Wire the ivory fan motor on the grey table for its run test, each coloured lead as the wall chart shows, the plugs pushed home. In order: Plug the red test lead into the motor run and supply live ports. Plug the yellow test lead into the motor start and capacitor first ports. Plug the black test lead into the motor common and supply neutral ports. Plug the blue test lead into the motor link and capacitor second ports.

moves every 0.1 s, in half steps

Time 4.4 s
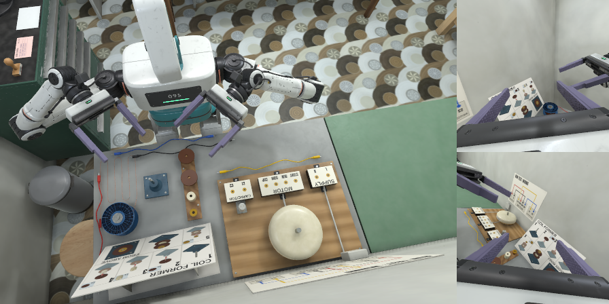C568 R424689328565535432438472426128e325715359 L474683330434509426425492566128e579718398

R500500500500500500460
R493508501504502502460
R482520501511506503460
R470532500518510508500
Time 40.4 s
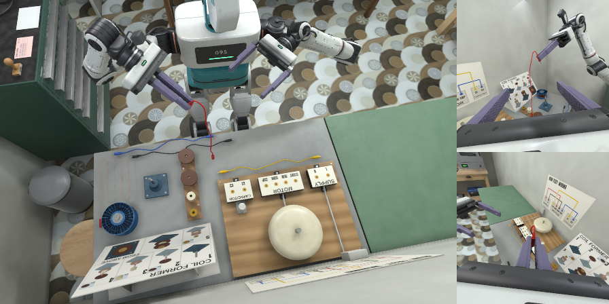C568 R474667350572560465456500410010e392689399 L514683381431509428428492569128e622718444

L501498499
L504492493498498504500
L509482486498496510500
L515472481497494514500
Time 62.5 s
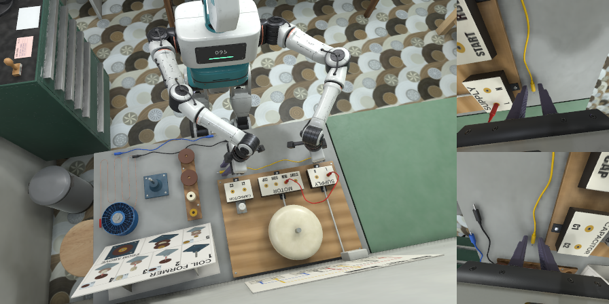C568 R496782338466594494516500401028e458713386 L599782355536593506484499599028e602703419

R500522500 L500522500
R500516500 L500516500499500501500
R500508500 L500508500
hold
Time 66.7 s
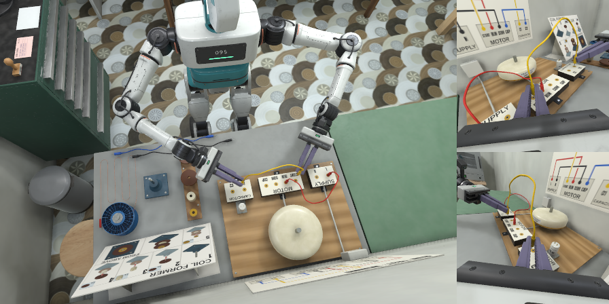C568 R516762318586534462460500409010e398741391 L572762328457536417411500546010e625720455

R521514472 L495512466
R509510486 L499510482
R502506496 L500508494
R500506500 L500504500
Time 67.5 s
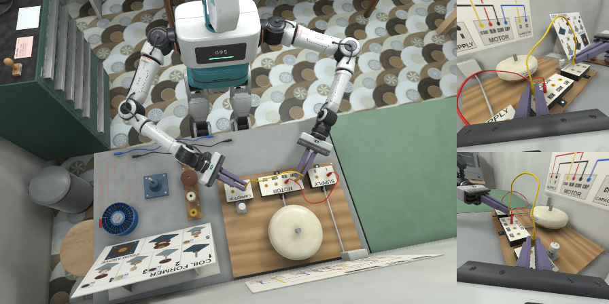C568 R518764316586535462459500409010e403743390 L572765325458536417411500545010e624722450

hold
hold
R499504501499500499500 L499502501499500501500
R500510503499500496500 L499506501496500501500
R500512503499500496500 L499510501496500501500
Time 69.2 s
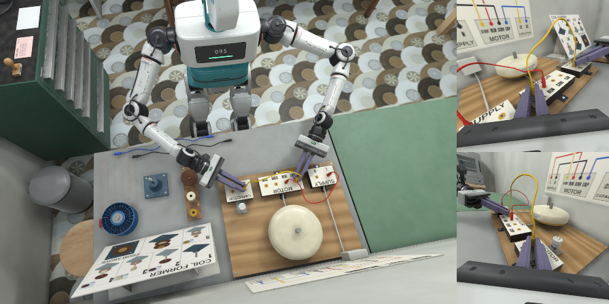C568 R518771316587528461459499409010e404751393 L571770325458530414410501545010e623732451

R500540500504500507500 L500538500
R500530500 L500528500
R500518500 L500516500
R500506500 L500506500
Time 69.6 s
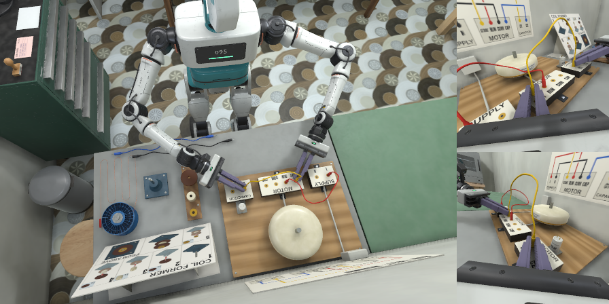C568 R518771316587530461459500409010e404750392 L571770325458532415411501545010e624731451

R500498500 L500496500
R500496500
L501494501
hold
hold
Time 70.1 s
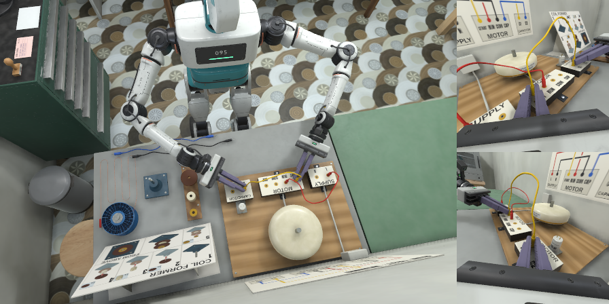C568 R518771316586532461459500409010e403748392 L571770325457534416411500545010e624728451

L500498500
hold
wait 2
R500496500499500499510 L500498500500500500510
hold
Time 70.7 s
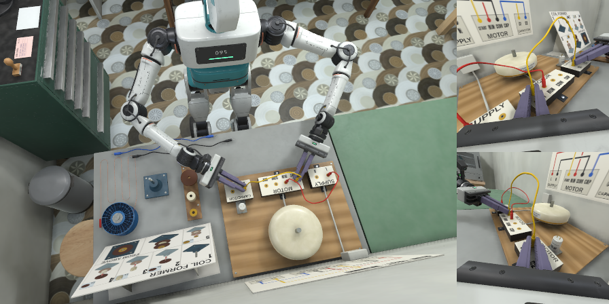C568 R518771316586532461459500409010e403748392 L571770325457534416411500545010e624728450

R500498500 L500496500
hold
hold
hold
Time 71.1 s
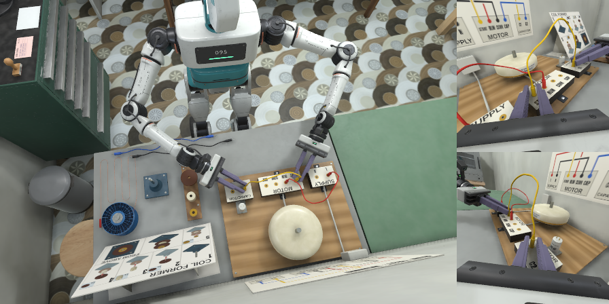C568 R518770316587532461459500409020e403748392 L571770325457534416411500545020e624728450

hold
hold
R478496509501500501500 L506496521501502499500
R457490518501498507500 L510490540503504494500
R441488525502496517500 L496486548507508488500
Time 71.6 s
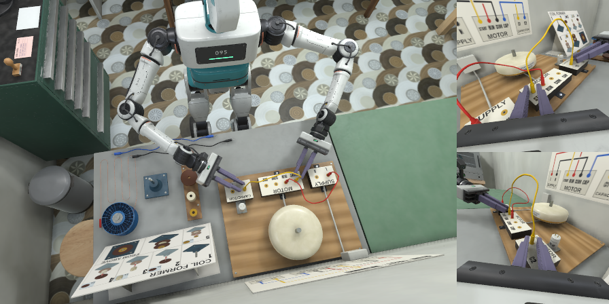C568 R514769318586534462459499409020e399746393 L573769329457536417411501546020e625726454

R434490526503492524500 L479490547515512481500
R424492527505490531500 L466492546521512475500
R418492530505488534500 L456494544522514474500e496458493
R414492531506488536500 L451494538522514474500e492464477
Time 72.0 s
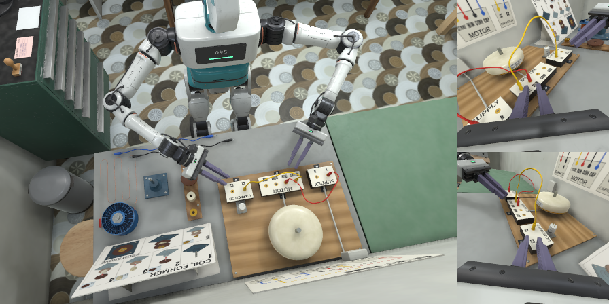C568 R497767324579553468466493406020e388736396 L566767340457553427417509555020e626717456

R413494530506488536500 L444496533522516474500
R414494528506488536500 L442496532522516474500
R413498530506488536508 L441496531521516472508
R413496530504488537500 L441496531521516472500
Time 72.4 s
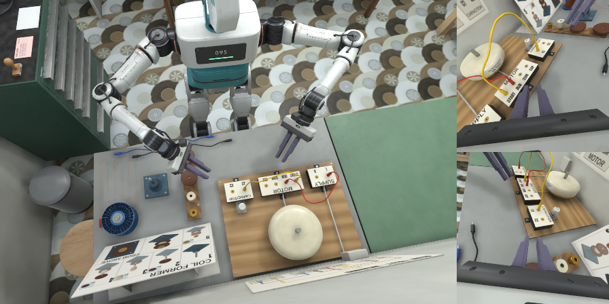C568 R478766330564573476477489403020e382727399 L553766347463572442427516566020e622710447

R413494530504490537500 L442496532521516472500
R414494528506490536500 L442494532522514474500
R414496528506488536500 L442494532522514474500
R411496528506488536500 L441496531521516472500e440448436
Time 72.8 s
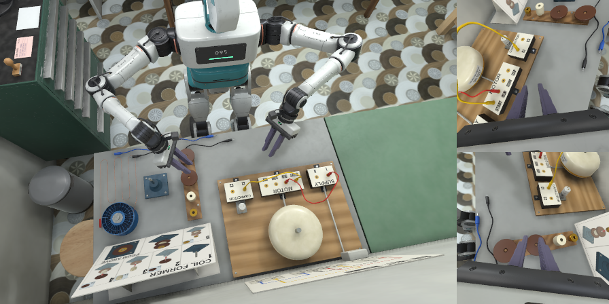C568 R459765337544588483487487402028e378721401 L541765354474587459439518577028e613701433

R413496530504490537500 L441498531521516472500
R413496530506490538500 L442498532522516474500
R411496528507488537500 L442500532522516474500
R413498527506488536500e493476510 L444502531521514472500
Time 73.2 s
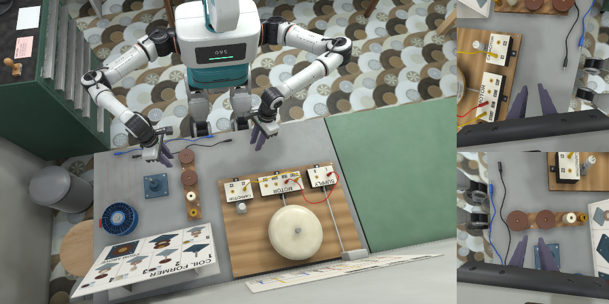C568 R440763343520597489499489401028e376716404 L528764361489596476452516587028e597691420

R414502528504490537500 L441504531519514474500
R413508530504490537500 L441508531521516475500
R414512528506490536500 L444512531522516474500
R416516527506490536500 L444514531519514474500
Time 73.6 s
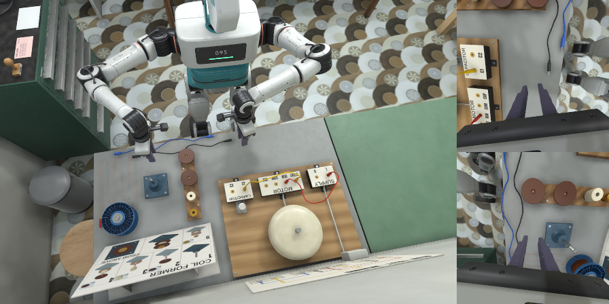C568 R420765349494600492509493401028e373714407 L515766368507599493466510593028e575688409

R418516527505490534500 L445516529519514474500
R428518526505490531500 L452518525518514478500
R438516522505492526500 L460518521515512481500
R451514515502496517500 L467514517509508486500
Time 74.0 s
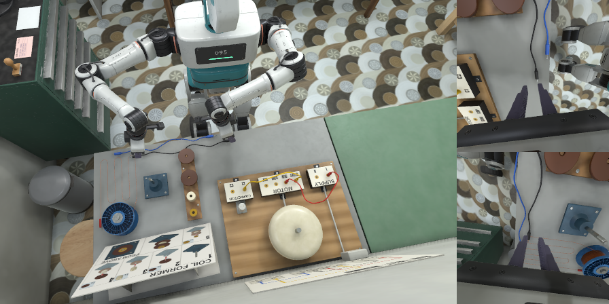C568 R404769355472596494517499401028e370714411 L504769373525597504476502597028e554691403

R461510511501498510500 L473510515506504492500
R480506508 L486506508
R494502503
hold
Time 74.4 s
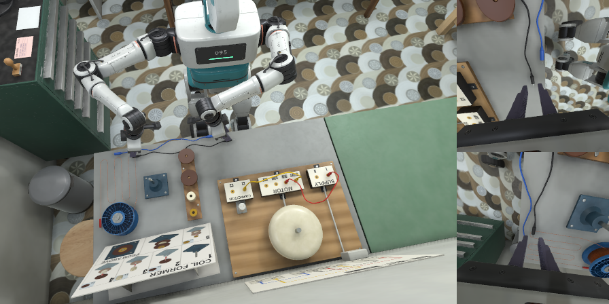C568 R399770356468595494518500402028e368715413 L501771376529596506478500598028e548692402

L500500500
R500502500 L499502501
R500518500 L500516500
R500534500 L500532500e497508497
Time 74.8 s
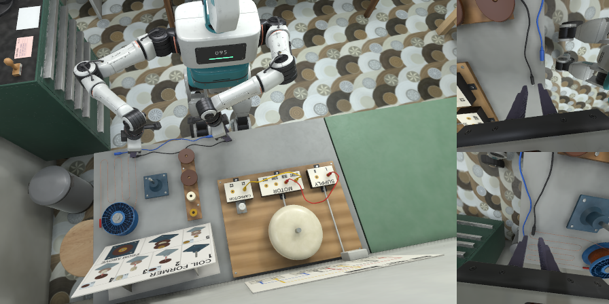C568 R399772356468595494518500402028e368716413 L501772376528596506478500598028e548693402

R500542500 L501542501
R500542500 L501542501500502500500
R500540500 L500536500
R500532500 L500530500
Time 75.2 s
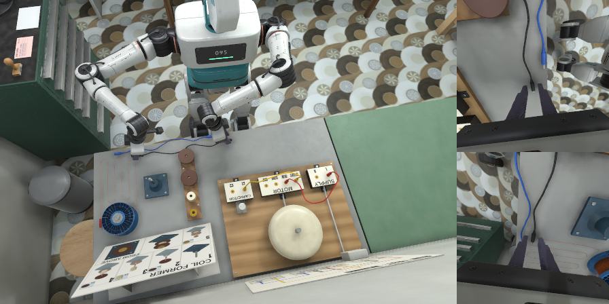C568 R399781356468595495518501402028e368718413 L501781376529596506479500598028e548696401

R500522500 L500522500
R500514500 L500516500
R500508500
hold
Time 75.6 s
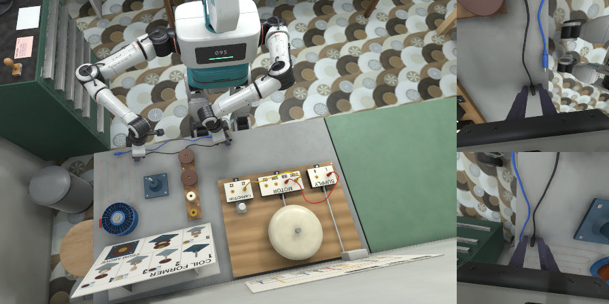C568 R399784356468595494518500402028e368720413 L501785376529596506479500598028e548698400

hold
R500502500500500500472 L500502500500500500472
hold
hold
hold
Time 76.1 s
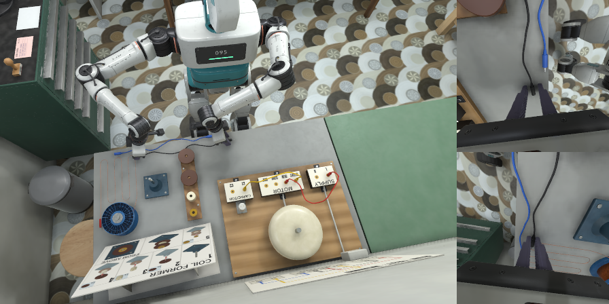C568 R399784356468595494518500402010e368720413 L501785376528596506479500598023e548698400

hold
hold
hold
hold
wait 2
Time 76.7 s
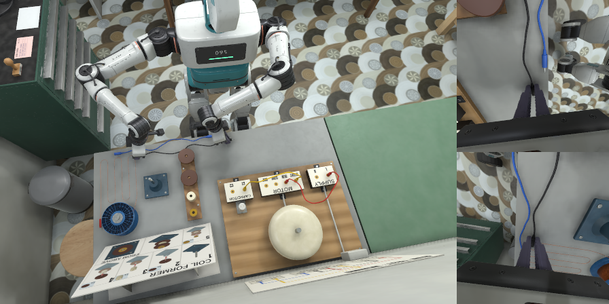C568 R399784356468595494518500402010e368720413 L501785376528596506479500598011e548698400

R498486504500500497500 L500484503497498503500
R498468507497502491500 L501466507496496507500
R502454511495506483500 L500454511491494514500
R508448514495510477500 L504448513488490519500
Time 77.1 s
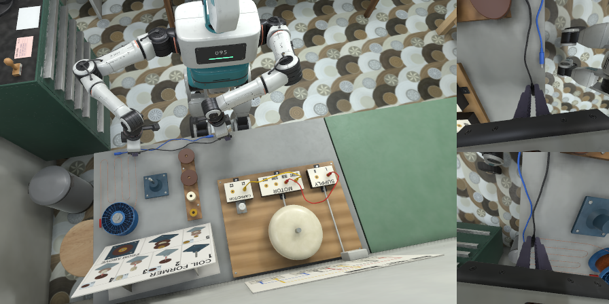C568 R399777358477597493515496401010e365718417 L501777378521598501475504597011e553693402

R524440514494512473500 L522438512485488525500
R545434513493514469500e488482525 L542432513482488528500
R568434508494514467500 L561434509482488528500
R582442503494512467500 L575442501484488526500e631482567
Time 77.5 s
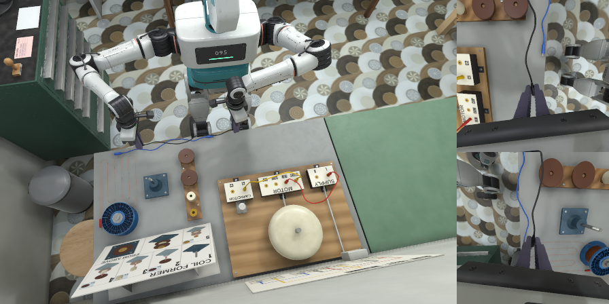C568 R411763361499599489503489401010e362715422 L511763380500599488465511593011e577685411

R594460489494512467500 L587458487485488525500e629500574
R603474478493512469500 L594474475485488525500
R608486473494512470500 L596486468485488525500
R609490470492512471500 L597490466485488522500
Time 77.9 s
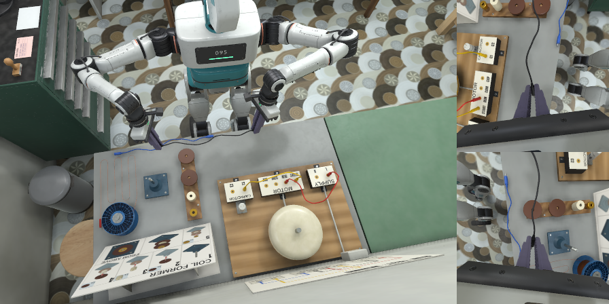C568 R434758356520596483490485402010e366713417 L532757374482595475454514588011e605689428

R607490468492510471500 L599492465484490521500
R607490468492510471500 L599492465485490522500
R609492467492512471500 L599490465485488522500e555550585
R609492467492512471500 L596490465485488522500e544546582
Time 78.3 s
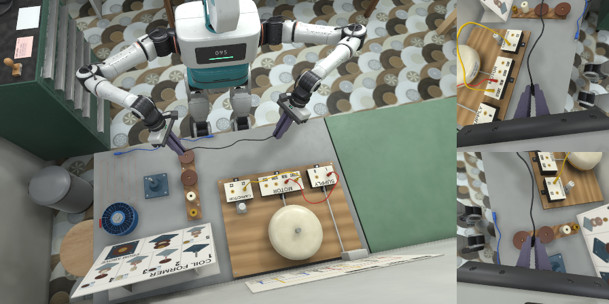C568 R458756349538589476479483404010e372714408 L554755367469587463445515582011e621702447

R607492468492510471500 L597490464484490521500e534548575
R609492467492510471500 L597492464484490521500e525540567
R609494470492512471500 L590494465484488524500
R607496471491512470500 L580496466484488524500
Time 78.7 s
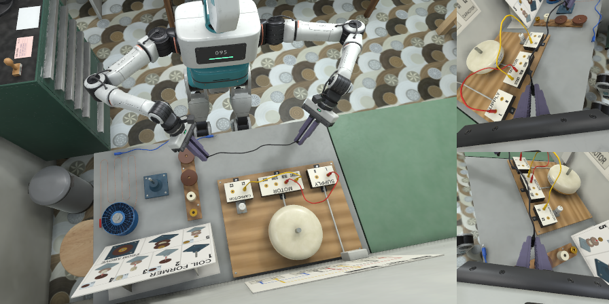C568 R482754342553578468467485407010e380716400 L574753359458576450435514575010e626711462

R608502475491512470500e535518470 L565502467484488524500
R608508478491512470500e541520467 L548506466482488525500
R610512480491512470500e546528468 L538510467482488525500e501512513
R608514481491512470500 L534512469482490525500e504516513
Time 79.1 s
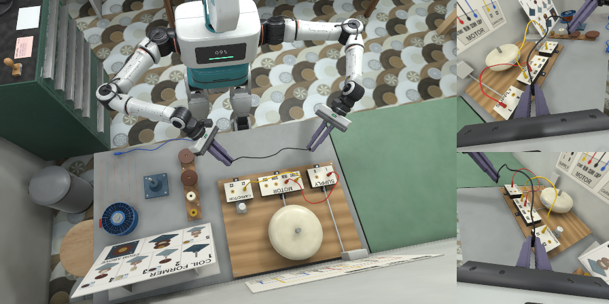C568 R506756338566563459456488411010e390721393 L585755352450559437427510568010e628715468

R607514482491512470500 L532512470484490524500
R607514482493512469500 L532514470484488524500
R607514482493512469500 L531510468482488525500
R604514482492512471500 L531512468484488524500
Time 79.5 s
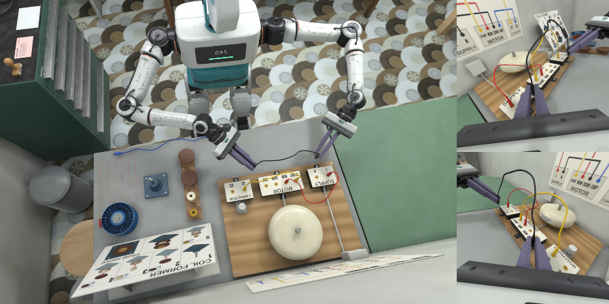C568 R530759334574545451447496416010e405734387 L592758345446541426420504560010e628719469

R598514476492512474500 L527514464485490522500
R589514469492510477500e583566501 L521512458487492518500
R571514461 L509514451493494510500
R550514456 L499514449
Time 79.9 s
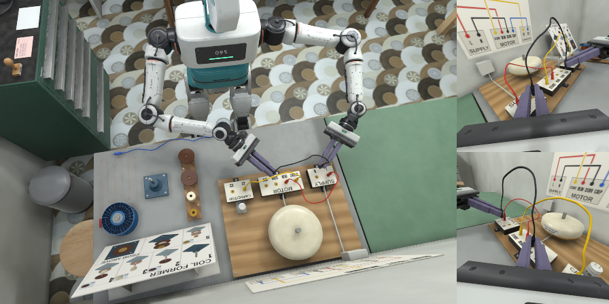C568 R548762327577533446442500418010e423746386 L595761335446530421417500556010e627722462

R530514461497502500500 L494512456
R517514471 L493512469
R506510483 L495508483
R502508493 L499506496
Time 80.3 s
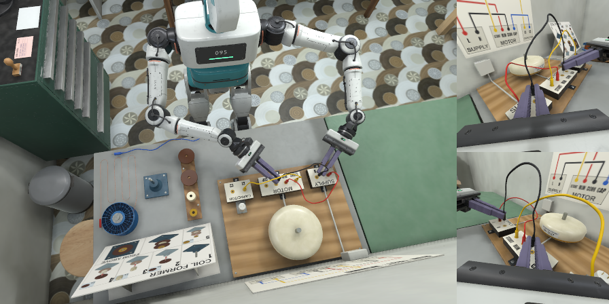C568 R552764322577533445441500419010e429746385 L594763329447530421417500556010e625724455

R499506499 L501504501
R499504499 L501504501
R499502499 L500502500
hold
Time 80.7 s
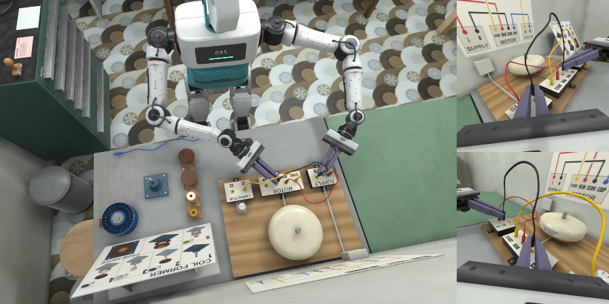C568 R551765322576533445441500419010e429746386 L594764329447530421417500556010e625724455

R500502500
hold
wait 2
R499502499 L499504499
R499506496500500497500 L497508500
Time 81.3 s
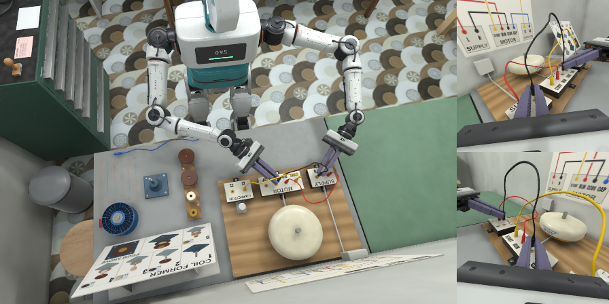C568 R551765322577533445441500419010e429747386 L594765329447530421417500556010e625724455

R499508496 L497510500
R499506499 L500510500
R500508500 L500510500
R500510500 L500510500
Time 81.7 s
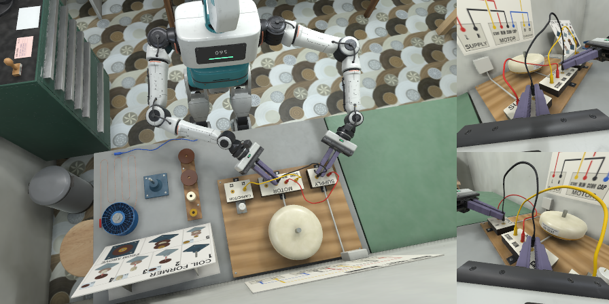C568 R551767322577532444441500419010e429748386 L594767329447530421417500556010e625725454

R500510500 L500510500
R500512500 L500512500
R500520500 L500520500
R500528500 L500526500
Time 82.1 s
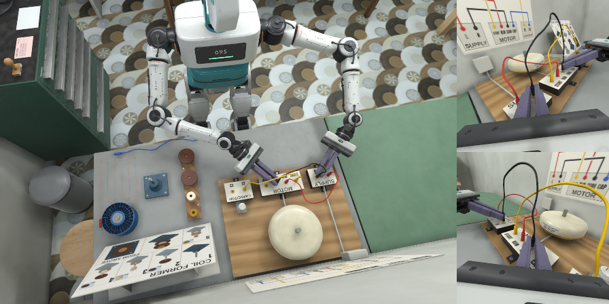C568 R551769322577531444441500419010e430750387 L594769329447529420417500556010e625726454

R500534500 L500534500
R500538500 L500536500
R500544500 L499542499
R500548500 L499546499
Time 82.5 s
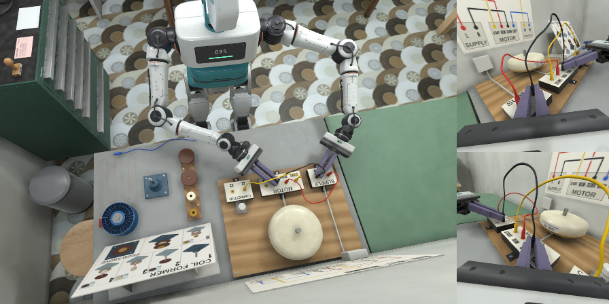C568 R551771322578528444441500419010e430753389 L594770329446526420417501556011e625728454

R500542500
hold
R500530500e499486493 L499530499
R500518500e498478489 L499516499
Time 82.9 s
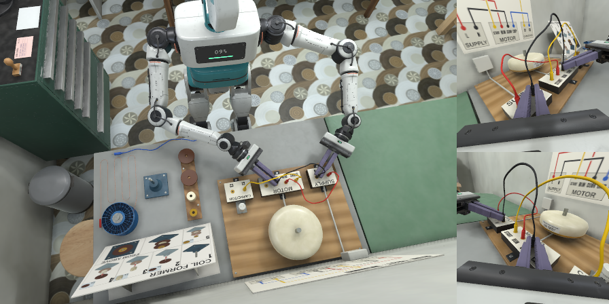C568 R551771322578529444441500419010e430753388 L594770329447527420417500556010e625729454

R500508500e499478490 L500506500
R500500500 L500498500
R500496500 L500496500501500499500
hold
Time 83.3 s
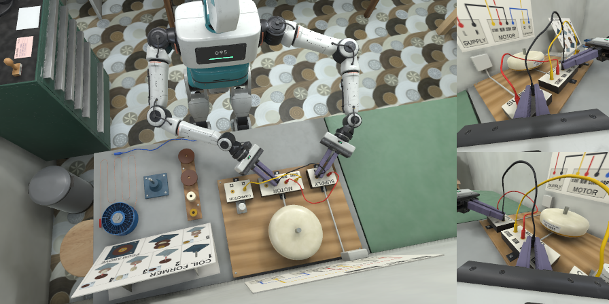C568 R551771321577532445441500419010e430750387 L594770329447530421417500556010e625727454

hold
R499496501499500499510 L500496500500500500510
R499498501
hold
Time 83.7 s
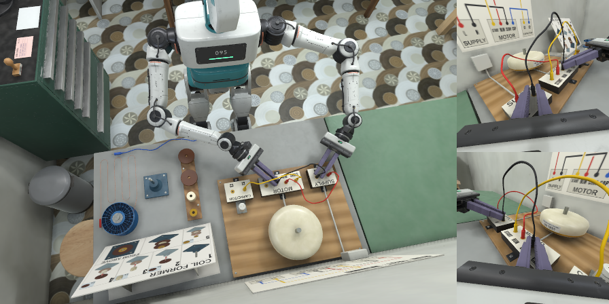C568 R551771322577532444441500419011e430750387 L594770329447530421417500556021e625727454

hold
hold
hold
hold
hold
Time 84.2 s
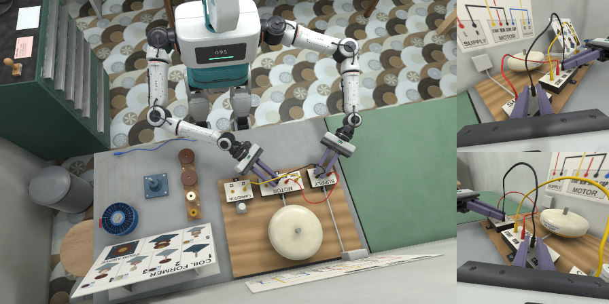C568 R551770322577531444441500419020e430750387 L594770329447530421417500556020e625727454

R481496512500500503500 L508498517
R458492525503498506500 L512492536502502496500
R438488530504494513500 L497486547506506489500
R424488530505492520500e424436489 L474488549512508483500
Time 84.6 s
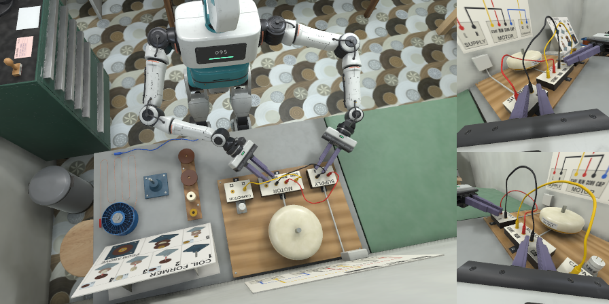C568 R543768326576536446443498418020e421747387 L595768336447533422418502557020e626724460

R410492530506490524500e417418493 L449492545513510479500
R400494528508488529500 L432494539516512476500
R393496523509488530500 L424496533518514475500
R393496520509488530500 L423498529518514475500e495464486
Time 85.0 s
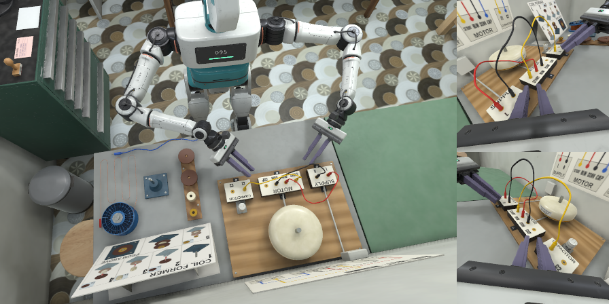C568 R521767332571553454450492414020e402730387 L581766344448551432424509565020e627718464

R393498520507486531500 L423498529516514474500
R392496522507486531500 L423494529515512475500
R393496523509488530500 L421496530518512475500
R399496521510488529500e457462530 L428498526516512476500
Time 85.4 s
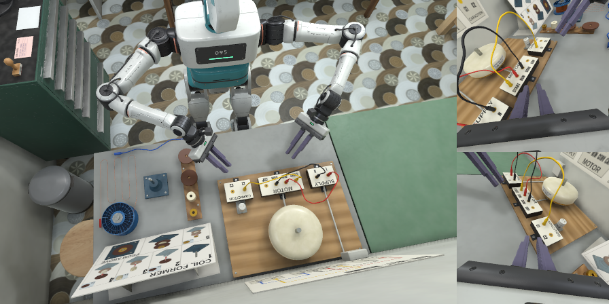C568 R498766336561570463460486409020e389720393 L564765351453568444433514573020e625709457

R437498512506492519500 L456500514509508486500
R479500504 L486500505e499510490
Le506530500
L503502500500500500500e503528497
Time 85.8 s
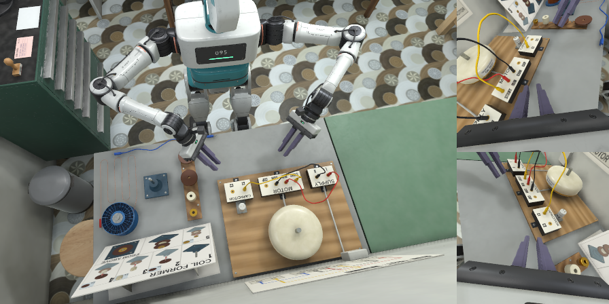C568 R490765338556576467465486408020e385716396 L558766353456573448437515576020e624710453

R500500500 Le503524500
Le503526500
R477498505501498507506 L481498506504502496506
R430498513504492519500 L448498518510508485500
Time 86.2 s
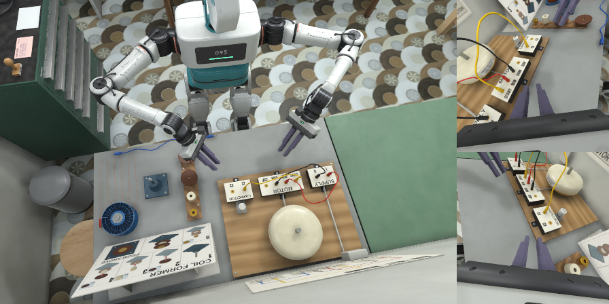C568 R488765338555577467466485407020e385716396 L557766353457575450437515576020e624714452

R396496518506490527500 L426496526515512475500
R388494520509488530500 L420494528516512474500
R389496522507488531500 L421496527516512474500
R389496522507488531500 L420498528516512474500
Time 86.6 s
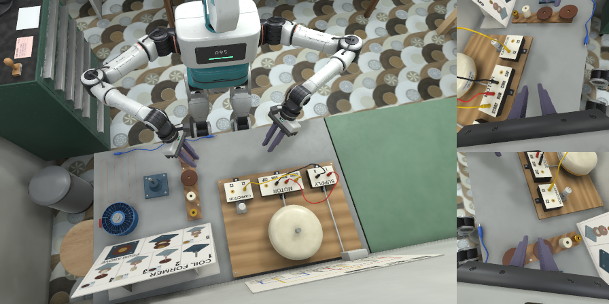C568 R465764343540588475477483404026e377713403 L540765359468587463448517584026e616706436

R389496522507488531500 L420496528515512475500
R387496523509488533500 L423496529516512476500
R387496523509488533500e482486522 L423498529516514476500
R386498522509488533500e481484526 L420500528516514474500
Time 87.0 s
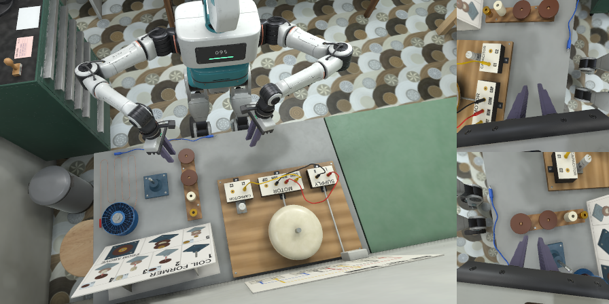C568 R440763348520597483490485402026e372710409 L522764365483596476460515590026e599696419

R385502520509488533500 L420504528516512474500
R386504522509488533500 L421506527516512476500
R386508522507490531500 L421508527516512476500
R386512522507490531500 L423514529515512475500
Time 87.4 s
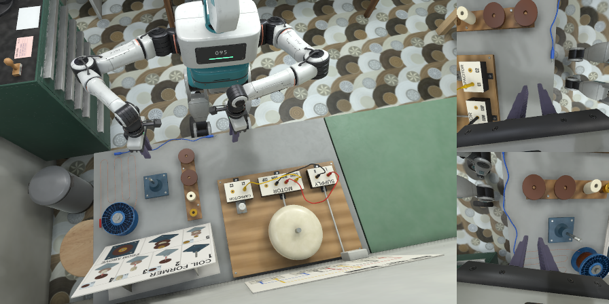C568 R415764352498599490501490401026e367710415 L505765372501599490471510595026e574692406

R388516520509488533500 L424516527515512475500
R392518519507488531500 L427518524515512478500
R400518519506490530500 L433518525513512479500
R410516518506490527500 L441516522511510482500
